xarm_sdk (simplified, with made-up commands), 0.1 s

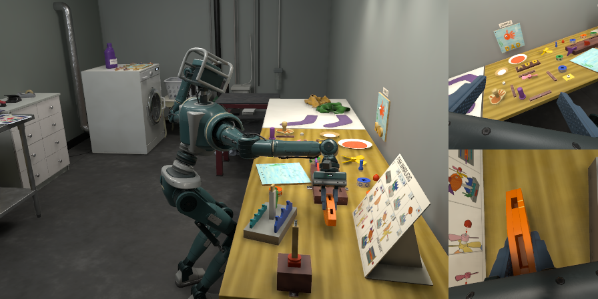R 181 -844 75, -28 -47 -84, -87 50 1, 25. L 253 326 341, 69 -67 -27, -71 -55 -44, 110. Base. Camera -608 -1851 709, 35 88 -32, 92 -38 -3
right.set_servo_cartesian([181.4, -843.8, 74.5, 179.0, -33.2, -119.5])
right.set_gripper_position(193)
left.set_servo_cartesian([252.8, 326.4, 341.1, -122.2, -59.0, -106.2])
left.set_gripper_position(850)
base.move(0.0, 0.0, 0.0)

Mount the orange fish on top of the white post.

right.set_servo_cartesian([193.2, -818.9, 99.9, 177.2, -30.2, -111.5])
right.set_gripper_position(0)
left.set_servo_cartesian([252.8, 326.8, 340.7, -122.2, -59.0, -106.2])
base.move(0.0, -0.1, 0.0)
